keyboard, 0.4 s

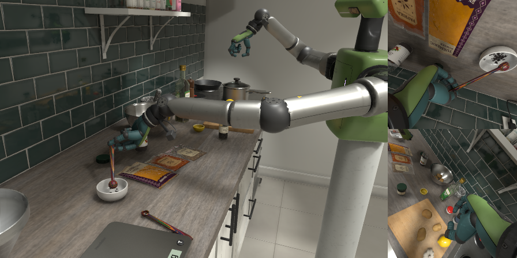R 227 183 1544, 0 100 0, -99 0 -13, 13, tips 17 27 106, 18 67 107, 6 43 74, -10 40 66, -21 39 59. L -253 393 910, -92 18 -36, 6 -83 -55, 1, tips 15 -37 124, 24 -53 125, 6 -54 125, -10 -43 56, -22 -42 51. Camera 515, 1 34 94, 100 -2 0

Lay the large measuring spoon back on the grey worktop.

L> a1 r51 s49 i25 q8 j6 x1
